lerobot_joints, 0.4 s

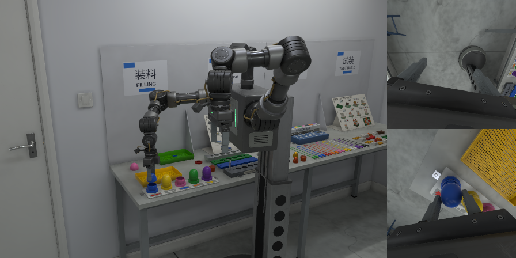R joints 88 19 -110 93 -70 -3 11, 516 -149 894, 0 0 -100, -44 -90 0, 50. L joints 0 138 4 107 -75 46 116, 358 524 1286, 0 0 -100, 0 -100 0, 110. Torso joints 802. Base. Camera 700 1577 1660, -23 -93 -28, -97 24 0
{"right_j1.pos": 87.8, "right_j2.pos": 18.6, "right_j3.pos": -109.8, "right_j4.pos": 93.3, "right_j5.pos": -69.8, "right_j6.pos": -3.2, "right_j7.pos": 10.9, "right_grip.pos": 45, "left_j1.pos": -0.4, "left_j2.pos": 137.8, "left_j3.pos": 4.2, "left_j4.pos": 107.5, "left_j5.pos": -74.8, "left_j6.pos": 46.0, "left_j7.pos": 116.0, "left_grip.pos": 100, "t1.pos": 801.8, "forward.pos": 0.0, "left.pos": 0.0, "turn_left.pos": 0.0}

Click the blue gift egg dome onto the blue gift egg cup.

{"right_j1.pos": 86.9, "right_j2.pos": 17.9, "right_j3.pos": -110.0, "right_j4.pos": 92.5, "right_j5.pos": -69.2, "right_j6.pos": -3.9, "right_j7.pos": 10.7, "right_grip.pos": 42, "left_j1.pos": -0.4, "left_j2.pos": 137.8, "left_j3.pos": 4.2, "left_j4.pos": 107.4, "left_j5.pos": -74.8, "left_j6.pos": 46.0, "left_j7.pos": 115.9, "left_grip.pos": 100, "t1.pos": 801.9, "forward.pos": 0.0, "left.pos": 0.0, "turn_left.pos": 0.0}
